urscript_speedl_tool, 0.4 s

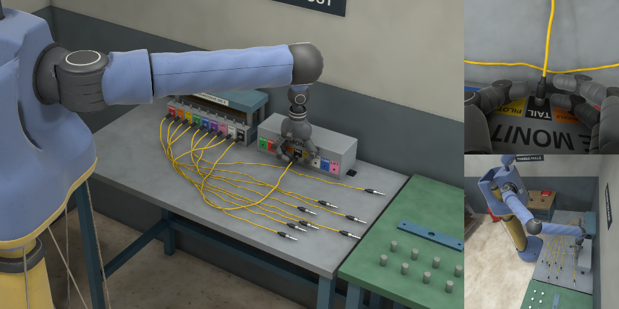R 215 1382 2079, -1 100 -2, -89 0 46, 28, tips 0 -26 159, 15 24 160, -15 23 160. Base. Camera 1414, 0 55 84, 100 0 0

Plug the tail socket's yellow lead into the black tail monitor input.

speedl(in_tool([0.018, 0.004, -0.040, 0.00, 0.00, 0.00]), a=5)
rq_move(194)
set_thumb([0.000, 0.000, 0.000])
set_index([0.000, -0.006, 0.000])
set_middle([0.000, 0.005, -0.001])
set_base([0.000, 0.000, 0.000])
